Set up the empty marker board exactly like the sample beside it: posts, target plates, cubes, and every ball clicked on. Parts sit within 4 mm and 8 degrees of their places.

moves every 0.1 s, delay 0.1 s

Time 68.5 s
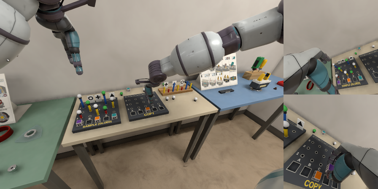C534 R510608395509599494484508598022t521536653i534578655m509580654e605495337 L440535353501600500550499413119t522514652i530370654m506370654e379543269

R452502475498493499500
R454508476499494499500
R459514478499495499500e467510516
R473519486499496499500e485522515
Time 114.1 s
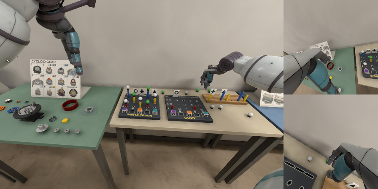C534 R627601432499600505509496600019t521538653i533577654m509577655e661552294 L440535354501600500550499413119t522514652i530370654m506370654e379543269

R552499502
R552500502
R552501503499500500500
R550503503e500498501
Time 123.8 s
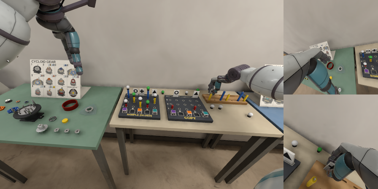C534 R644621435500600503507497600008t521543653i534571655m509572655e661551295 L440535354501600500550499413119t522514652i530370654m506370654e379543269

Rt500504500i500494500m500495500
Rt500504500i500494500m500495500
Rt501500500i499499500m500499500
R500499501t501508497i498496498m499497498
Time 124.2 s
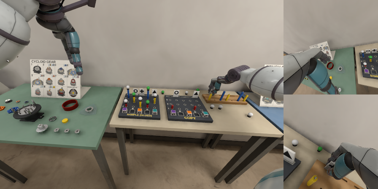C534 R644621435500600504507496600003t521545654i534567655m509568655e661552295 L440535354501600500550499413119t522514652i530370654m506370654e379543269

R500491500t502517494i498493496m499493496
R499481500t502523491i498489495m499490494
R495470499
R488463499m499490495
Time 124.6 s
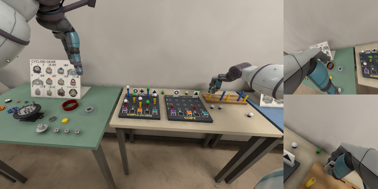C534 R643611435500600504507496600000t521547652i534567654m509567654e661552294 L440535354501600500550499413119t522514652i530370654m506370654e378543269

R474464498499500499500
R461470498498500498500
R453478498497500497500
R449485497
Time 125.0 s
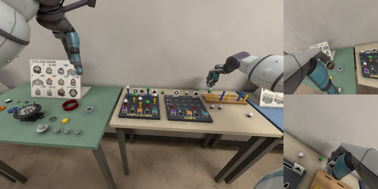C534 R629600434502600502507498600000t521547652i534567654m510567654e660550297 L440535354501600500550499413119t522514652i530370654m506370654e379543269

R448490496498500498500
R448493496497500498500
R447497496497499498500
R447501496498499498500
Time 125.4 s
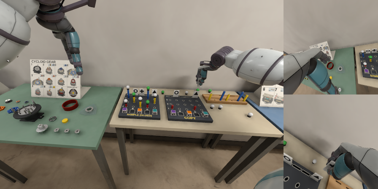C534 R606597432505600499507501600000t521547652i534567654m510567654e655543305 L440535354501600500550499413119t522514652i530370654m506370654e379543269

R448507496498500498500
R452515496498500498500e483483523
R461527497498499498500e485489520
R473536498e486495517
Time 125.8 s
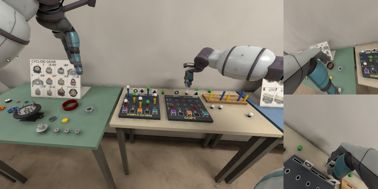C534 R586603431509600496507503600000t521547652i534567654m510567654e649535314 L440535353501600500550499413119t522514652i530370654m506370654e379543269

R486533499
R495525499
R499513500
hold
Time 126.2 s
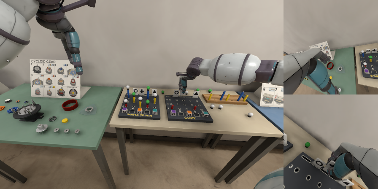C534 R582614431509599496506504600000t521547652i534567654m510567654e646535317 L440535353501600500550499413119t522514652i530370654m506370654e379543269

R500500500500500500500
hold
hold
R501502500500501500500
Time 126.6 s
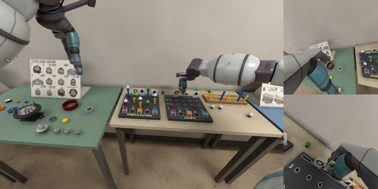C534 R582614431509599496506504600000t521547652i534567654m510567654e646535318 L440535353501600500550499413119t522514652i530370654m506370654e379543269

R500504499500503499500
R500505499500503499500
R499504500
R500504501499501500500
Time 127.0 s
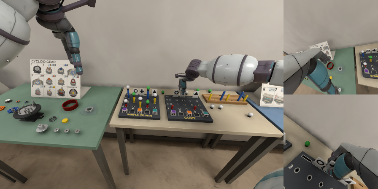C534 R582616430510599495510504599000t521547652i534567654m510567654e645534318 L440535353501600500550499413119t522514652i530370654m506370654e379543269

R500502502
R499501502500500500500
R498501501502500500500
R497502499504500500500
